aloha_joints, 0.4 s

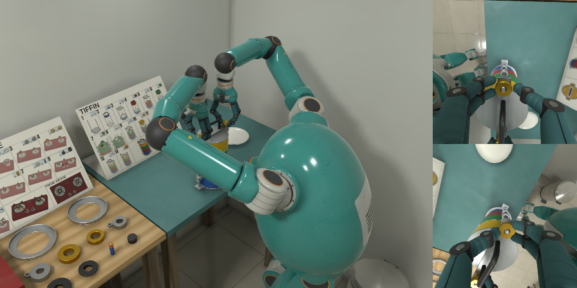R joints 128 72 -73 123 123 -96 -108, 342 -146 1105, -1 -1 -100, -99 -16 1, 16, tips 0 -15 144, 12 19 146, -12 17 146. L joints 130 42 -73 98 -64 95 66, 392 -16 1101, 0 0 -100, 93 -36 0, 29, tips 0 23 146, 12 -23 147, -12 -23 146. Torso joints 439. Base. Camera -191 1120 1945, 34 -75 -57, -91 -41 0
[2.261, 0.731, -1.278, 1.716, -1.112, 1.657, 1.154, 0.23, 0.000, 0.023, 0.146, 0.012, -0.023, 0.147, -0.012, -0.023, 0.146, 2.240, 1.262, -1.270, 2.146, 2.154, -1.668, -1.882, 0.13, 0.000, -0.015, 0.144, 0.012, 0.019, 0.146, -0.012, 0.017, 0.146, 0.439, 0.000, 0.000, 0.000]

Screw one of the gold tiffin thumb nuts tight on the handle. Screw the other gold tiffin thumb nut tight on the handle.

[2.260, 0.734, -1.277, 1.719, -1.112, 1.657, 1.153, 0.04, 0.000, 0.019, 0.145, 0.012, -0.017, 0.146, -0.012, -0.014, 0.146, 2.240, 1.263, -1.270, 2.146, 2.153, -1.667, -1.880, 0.01, 0.000, 0.014, 0.128, 0.012, -0.005, 0.135, -0.012, -0.007, 0.135, 0.439, 0.000, 0.000, 0.000]
